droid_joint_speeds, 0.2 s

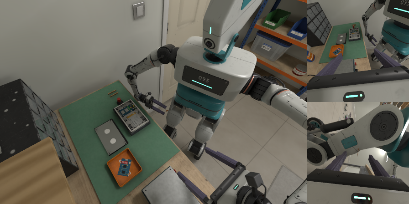R joints 17 51 -122 58 21 83 -99, 61 -221 636, 1 100 -9, 0 9 100, 89. L joints 117 39 -120 71 -11 84 -91, 481 115 1099, -29 -76 -58, -94 35 0, 128. Torso joints 335. Base. Camera 680 64 1648, -51 -32 -80, -53 85 0

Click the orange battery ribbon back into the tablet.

[0.00, 0.00, 0.00, 0.00, 0.00, 0.00, 0.00, 0.32, 0.00, 0.00, 0.00, 0.00, 0.00, 0.00, 0.00, 0.00, 0.000, 0.000, 0.000, 0.00]
